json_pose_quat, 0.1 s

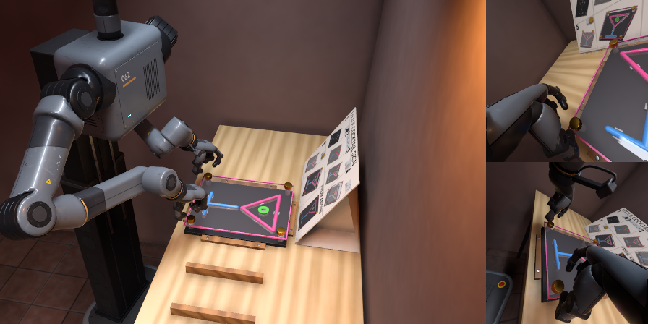R 288 -60 78, -1 1 -100, 39 92 0, 23, tips 17 19 108, 26 74 109, 6 44 75, -13 40 67. L 237 157 79, -1 -1 -100, -35 -94 1, 24, tips 18 -19 108, 26 -74 109, 6 -44 75, -13 -41 67. Base. Camera 798 -937 1006, -29 75 -59, 93 37 1
{"right": {"position": [0.288, -0.060, 0.078], "rotation": [0.005, -0.198, -0.980, -0.003], "gripper": 0.023, "thumb": [0.017, 0.019, 0.108], "index": [0.026, 0.074, 0.109], "middle": [0.006, 0.044, 0.075], "ring": [-0.013, 0.040, 0.067]}, "left": {"position": [0.237, 0.157, 0.079], "rotation": [0.003, 0.984, -0.178, -0.003], "gripper": 0.024, "thumb": [0.018, -0.019, 0.108], "index": [0.026, -0.074, 0.109], "middle": [0.006, -0.044, 0.075], "ring": [-0.013, -0.041, 0.067]}, "base": [0.000, 0.000, 0.000]}

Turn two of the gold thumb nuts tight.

{"right": {"position": [0.288, -0.060, 0.069], "rotation": [0.005, -0.200, -0.980, -0.002], "gripper": 0.024, "thumb": [0.017, 0.018, 0.108]}, "left": {"position": [0.237, 0.157, 0.070], "thumb": [0.017, -0.018, 0.108]}}
